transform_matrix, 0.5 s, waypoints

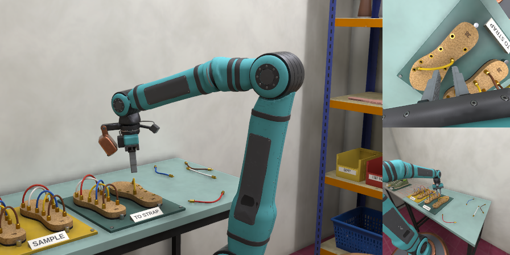R 463 111 123, -4 -6 -100, -87 50 1, 24. Camera -980 1003 627, 77 -61 -21, -62 -79 1
matrix: -0.498 -0.866 -0.043 0.463 -0.864 0.500 -0.064 0.111 0.077 0.005 -0.997 0.123; gripper: 0.024

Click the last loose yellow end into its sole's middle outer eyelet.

matrix: -0.976 -0.182 0.120 0.483 -0.180 0.983 0.024 0.095 -0.123 0.002 -0.992 0.113
